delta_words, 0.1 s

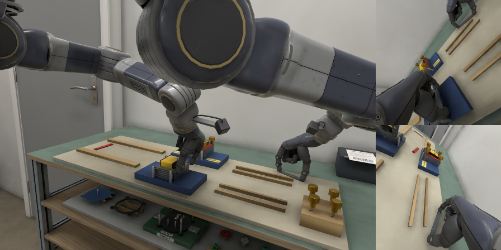R 330 300 701, 0 100 0, -58 0 81, 42, tips 15 8 125, 15 86 125, 7 44 70, -10 40 62, -21 39 56. L 8 259 626, -21 97 12, -48 0 -88, 35, tips 15 -12 124, 15 -81 126, 6 -44 74, -10 -40 66, -22 -39 60. Base. Camera 329, 1 23 97, 100 -4 0

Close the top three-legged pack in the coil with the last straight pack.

R down 2 near 1 tipaway 0 close 14t501521498i502478498m500500497r500500497l500500498 L left 4 away 3 close 1t500500500i500500500m500500500r500500500l500500500 B500500500
